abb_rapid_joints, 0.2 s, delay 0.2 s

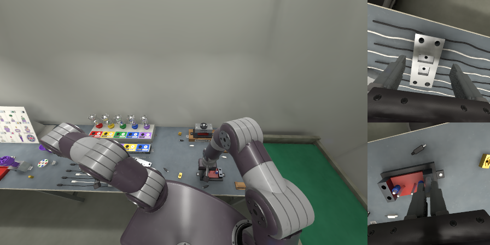R joints -40 32 32 106 1 10 19, 307 18 108, 0 0 -100, -35 94 0, 12. L joints 90 40 39 89 1 13 -66, 61 550 61, 0 0 -100, -42 91 0, 84. Torso joints 797. Base. Camera 12 34 869, 60 25 -76, 39 -92 0
T_ROB_R: MoveAbsJ [-39.6,32.1,31.9,106.5,0.5,9.7,18.5], vmax, fine, tool0;
T_ROB_R: g_MoveTo 12.0;
T_ROB_L: MoveAbsJ [89.9,39.6,38.6,88.8,0.7,12.8,-65.5], vmax, fine, tool0;
T_ROB_L: g_MoveTo 83.8;
Set_torso [796.8];
Set_base [0.0,0.0,0.0];

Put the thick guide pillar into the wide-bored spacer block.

T_ROB_R: MoveAbsJ [-39.7,33.8,32.5,105.4,0.7,8.2,18.4], vmax, fine, tool0;
T_ROB_R: g_MoveTo 0.4;
Set_base [0.0,-0.1,0.0];
